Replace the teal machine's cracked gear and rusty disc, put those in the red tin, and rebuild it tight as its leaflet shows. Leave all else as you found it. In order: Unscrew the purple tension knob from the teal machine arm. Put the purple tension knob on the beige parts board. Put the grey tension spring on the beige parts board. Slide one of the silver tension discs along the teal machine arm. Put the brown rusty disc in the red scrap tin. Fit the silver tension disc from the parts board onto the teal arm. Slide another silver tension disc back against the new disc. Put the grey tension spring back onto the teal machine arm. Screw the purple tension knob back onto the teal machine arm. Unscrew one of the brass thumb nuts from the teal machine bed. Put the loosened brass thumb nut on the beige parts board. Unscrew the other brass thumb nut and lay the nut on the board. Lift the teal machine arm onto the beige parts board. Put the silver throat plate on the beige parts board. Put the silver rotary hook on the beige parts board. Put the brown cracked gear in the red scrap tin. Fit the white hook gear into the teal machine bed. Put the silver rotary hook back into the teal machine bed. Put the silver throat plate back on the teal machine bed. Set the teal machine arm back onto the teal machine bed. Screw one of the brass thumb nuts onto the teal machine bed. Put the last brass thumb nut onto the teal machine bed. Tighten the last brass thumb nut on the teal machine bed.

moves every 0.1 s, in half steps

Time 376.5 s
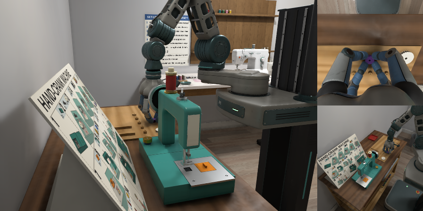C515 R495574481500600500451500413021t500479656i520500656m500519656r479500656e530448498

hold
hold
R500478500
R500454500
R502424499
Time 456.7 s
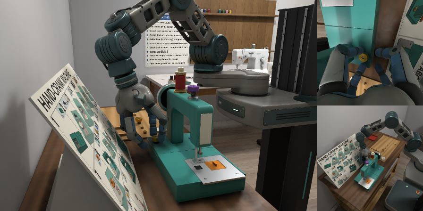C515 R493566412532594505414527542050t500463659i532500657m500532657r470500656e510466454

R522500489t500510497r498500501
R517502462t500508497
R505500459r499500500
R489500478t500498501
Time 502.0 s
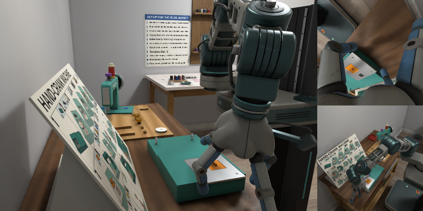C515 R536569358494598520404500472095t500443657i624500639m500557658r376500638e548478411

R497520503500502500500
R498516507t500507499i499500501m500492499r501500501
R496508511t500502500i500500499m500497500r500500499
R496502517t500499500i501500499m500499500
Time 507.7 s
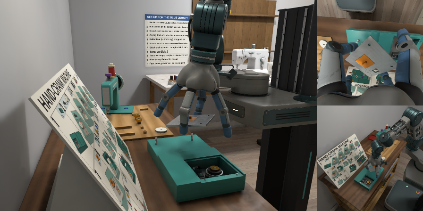C515 R521552406487599504463499407090t500445657i598500656m500554657r402500655e543450463

R477496572503434500500
R476496570501434502500
R469496568500436500500
R459498563500442500500
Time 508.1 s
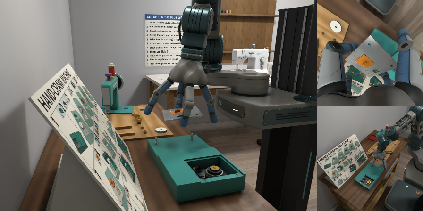C515 R516552419486599499505500400090t500445657i598500656m500554657r402500655e544446478

R448500557500464500500
R440502550
R430504544
R424506540e476516512
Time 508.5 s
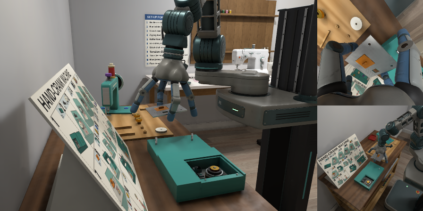C515 R505552431487599496527499404090t500445657i598500656m500554657r402500655e541446485

R421506540e474516509
R421506543
R420506539
R421506540
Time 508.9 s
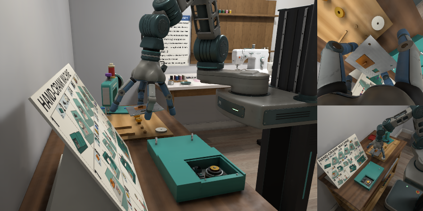C515 R486554441487599496527500404090t500445657i598500656m500554657r402500655e535449487

R421504543
R423506542
R429510537
R439516530
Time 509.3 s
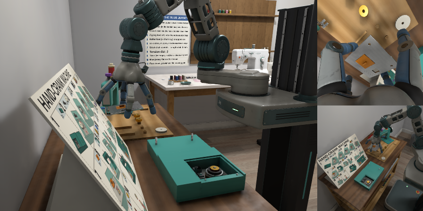C515 R470556450487599496527499404090t500445657i598500656m500554657r402500655e527452488

R460528521
R481538511501500502500
R493540504
R499536498
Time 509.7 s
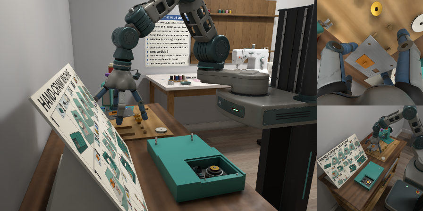C515 R464564453487599496527500404090t500445657i598500656m500554657r402500655e521456487

R502522499
hold
R501498502
hold
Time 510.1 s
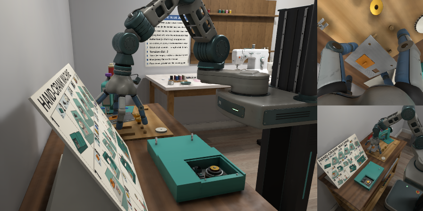C515 R464567453487599496527500404090t500445657i598500656m500554657r402500655e520457486

R500500500
R502508499500500497500
R502518499
R500522500502500496500
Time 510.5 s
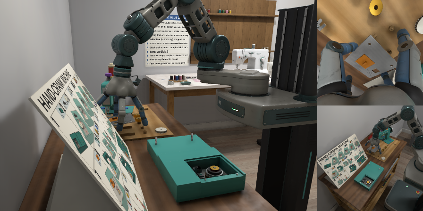C515 R464569453488599497527500404090t500445657i598500656m500554657r402500655e519458485

R500522500502500496500
R500520500500500497500
R500518500t500505500m500492500r500500501
Rt500502500m500497500r500500501
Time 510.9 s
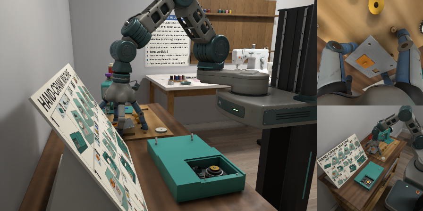C515 R464573453490599497527500404090t500445657i599500656m500554657r402500655e516460484

R500502500502500499500t500499500m500501500r501500500
R501504502500500497500t500498500m500502500r500500499
R500502500500500497500t500499500m500501500r500500499
R500502500500500497500t500498500m500501500
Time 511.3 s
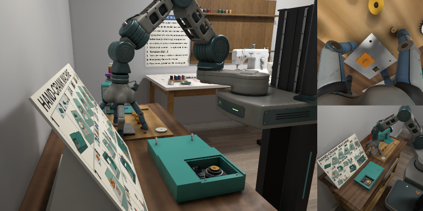C515 R464574453493600498527500404098t500442657i598500656m500558658r403500655e515461483

R500502500500500497500t500496500i506500497m500503500r492500496
R500502500502500496500t500496500i518500489m500504500r484500491
R499502498502500496500t500495500i520500487m500506500r485500491
R499500498t500497500m500504500r484500489
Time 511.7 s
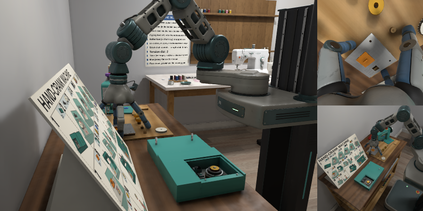C515 R464574453496600499527500404105t500438657i612500648m500562658r390500649e513462482

Rt500499500i511500491m500502500r488500492
Ri507500494r491500494
Rr494500495
Ri503500497
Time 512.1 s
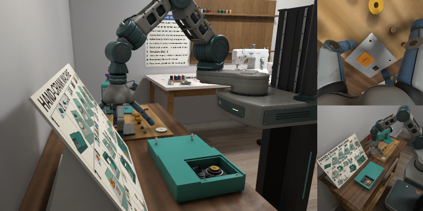C515 R464574453496600499527500404108t500436657i622500640m500564658r378500640e513462482

hold
Ri501500499
hold
R500498500
R500484500
R500466500
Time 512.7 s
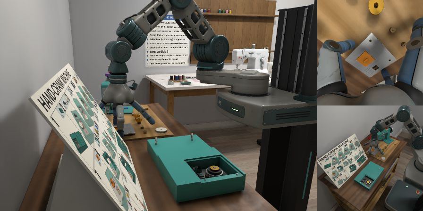C515 R464574453496600499527500404108t500436657i624500638m500564658r376500639e514461483

R500448500
R503440500
R516442491
R537452482
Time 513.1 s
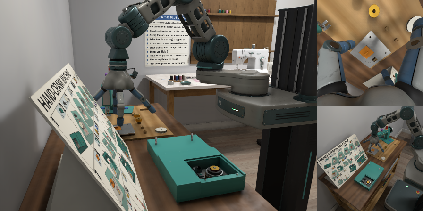C515 R465561452496600499527500404108t500436657i624500638m500564658r376500639e519456485

R564466467
R583480456
R592486451e547482494
R595488451e547486497
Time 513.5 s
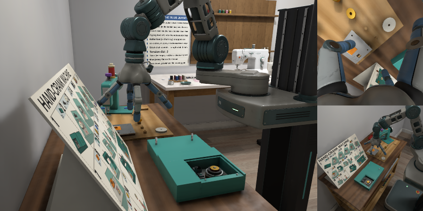C515 R481556443495600499527500404108t500436657i624500638m500564658r376500638e529451485

R595488454
R593486452
R592486451
R591488449
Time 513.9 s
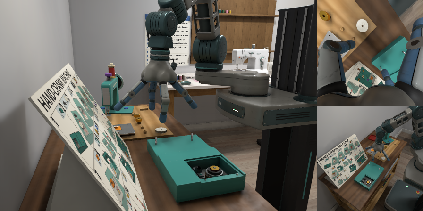C515 R501553433495600499526500404108t500436657i624500638m500564658r376500638e538448484

R584492442500508497500
R572494431500518497500
R559498418500534497500
R550500411499548496500
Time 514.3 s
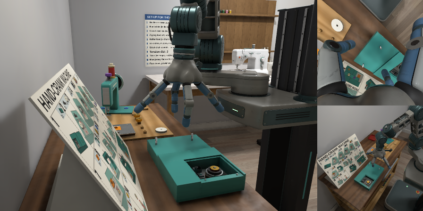C515 R515552421496600499517500401108t500436657i624500638m500564658r376500638e541447476

R543504406499554496500
R539504404499556496500
R539504401497556497500
R539504404497552497500e503528429
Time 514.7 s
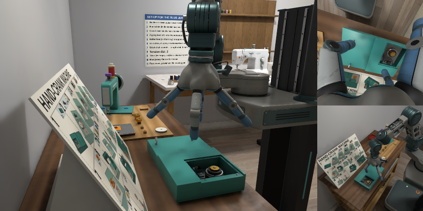C515 R526552398499600500472500404108t500436657i624500638m500564658r376500638e541451459

R534510413499540498500
R526518426499528498500
R519522439499514498500
R514520457
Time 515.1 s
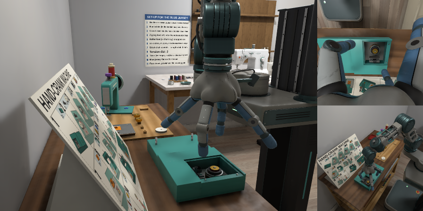C515 R532556382500600501451501413108t500436657i624500638m500564658r376500638e541457445

R506510479
hold
hold
hold
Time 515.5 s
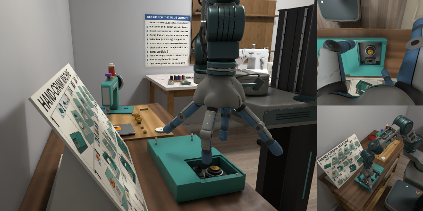C515 R532557379500600500451500413108t500436657i624500638m500564658r376500638e541459442

R500500500
Rt500496501i496500504m500504501r504500503
Rt500486502i487500511m500514502r513500510
Rt500476501i476500516m500524501r523500516
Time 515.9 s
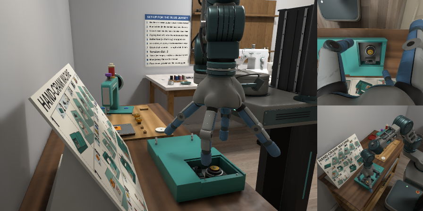C515 R532557379500600500452500413126t500427659i617500644m500572659r383500644e541459442

Rt500477500i474500516m500525499r526500516
Rt500484498i480500510
Rr511500505
Rm500503499
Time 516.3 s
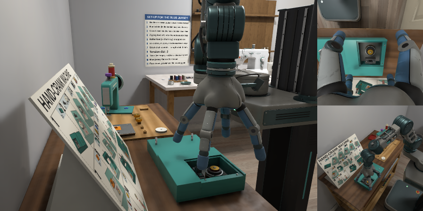C515 R532557379500600500452500413161t500407657i593500657m500593658r406500658e541459442

hold
Rt500506500i493500500m500494500r506500500
R500502500t500512500i487500500m500488500r512500500
R500504500t500512500i488500500m500488500
Rt500511500i488500500m500489500r511500500
